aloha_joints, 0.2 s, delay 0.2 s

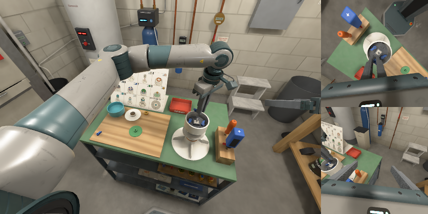R joints 29 51 3 125 -112 88 16, 611 -364 345, 69 35 -63, 37 -92 -11, 128. L joints 90 8 -85 90 -90 95 -48, 578 -66 258, -1 1 -100, -76 65 1, 13. Torso joints 813. Base. Camera 135 16 700, 68 17 -72, 24 -97 0
[1.570, 0.134, -1.486, 1.574, -1.568, 1.660, -0.833, 0.10, 0.501, 0.882, 0.057, 2.187, -1.962, 1.535, 0.271, 1.00, 0.813, 0.000, 0.000, 0.000]

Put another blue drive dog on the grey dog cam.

[1.555, 0.118, -1.498, 1.559, -1.592, 1.641, -0.822, 0.00, 0.499, 0.882, 0.059, 2.187, -1.961, 1.534, 0.269, 1.00, 0.813, 0.000, 0.000, 0.000]
